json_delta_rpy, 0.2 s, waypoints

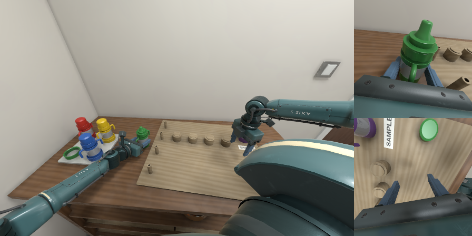R 248 -496 932, 1 0 -100, -95 30 -1, 72. L 611 -173 863, 50 -81 -30, -86 -52 -1, 57. Base. Head -35 34. Camera 102 -51 1338, 68 -47 -56, -57 -82 0

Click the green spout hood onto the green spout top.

{"right": {"position": {"x": -38.3, "y": -34.1, "z": -13.0}, "rotation": {"roll": -0.5, "pitch": 0.3, "yaw": 0.0}}, "left": {"position": {"x": 0.1, "y": 0.2, "z": 0.0}, "grip": 0.43}, "base": {"forward": 0.1, "left": 0.1, "turn_left": 0.0}, "head": {"pan": 0.1, "tilt": 0.0}}
